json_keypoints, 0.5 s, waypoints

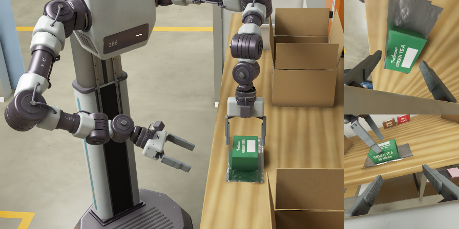R 517 -51 900, 63 64 -44, 71 -70 0, 104. L 589 122 919, 15 -15 -98, 70 72 0, 100. Camera 1676 -905 1923, -70 49 -52, 60 80 -6
{"right": {"points": [440.9, -127.7, 952.2, 472.5, -7.4, 899.5, 560.9, -94.4, 899.8]}, "left": {"points": [571.1, 139.3, 1036.7, 630.6, 164.5, 919.2, 547.2, 78.9, 919.4]}}

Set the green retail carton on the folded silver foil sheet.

{"right": {"points": [440.9, -128.0, 952.1, 472.5, -7.7, 899.4, 560.8, -94.7, 899.7]}, "left": {"points": [538.5, 105.8, 1121.8, 597.7, 131.0, 1004.2, 514.3, 45.4, 1004.5]}}
